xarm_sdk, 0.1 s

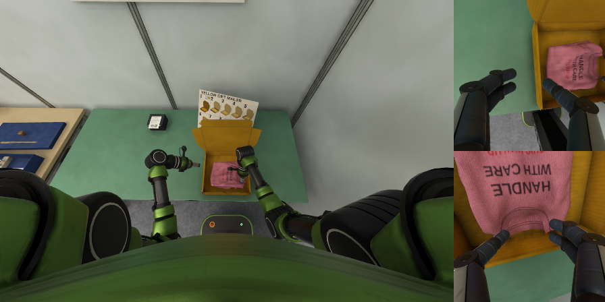R 426 -92 79, 22 -1 -97, 97 -2 22, 60, tips 0 -39 145, 12 38 147, -12 38 147. L 428 198 211, 34 -14 -93, -17 -98 8, 39, tips 0 29 145, 12 -28 147, -12 -27 147. Base. Head 0 62. Camera 97 1 993, 47 0 -88, 0 -100 0
right.set_servo_cartesian([426.1, -91.6, 79.0, 167.0, 0.2, 88.7])
right.set_gripper_position(401)
right.move_thumb(0.0, -38.8, 145.2)
right.move_index(11.5, 37.8, 146.8)
right.move_middle(-11.5, 37.8, 146.7)
left.set_servo_cartesian([428.0, 197.7, 210.5, 175.0, -21.2, -8.3])
left.set_gripper_position(263)
left.move_thumb(0.0, 28.6, 145.4)
left.move_index(11.5, -27.5, 146.8)
left.move_middle(-11.5, -27.5, 146.7)
base.move(0.0, 0.0, 0.0)
head.move(0.0, 62.0)

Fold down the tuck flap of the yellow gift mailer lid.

right.set_servo_cartesian([419.2, -86.8, 104.2, 161.1, 0.1, 89.1])
right.set_gripper_position(404)
right.move_thumb(0.0, -38.9, 145.1)
right.move_index(11.5, 37.7, 147.1)
right.move_middle(-11.5, 38.0, 146.4)
left.set_servo_cartesian([428.0, 197.8, 210.5, 175.1, -21.2, -8.3])
left.move_thumb(0.0, 28.8, 145.4)
left.move_index(11.5, -27.7, 146.7)
left.move_middle(-11.5, -27.7, 146.7)
base.move(0.0, -0.1, 0.0)
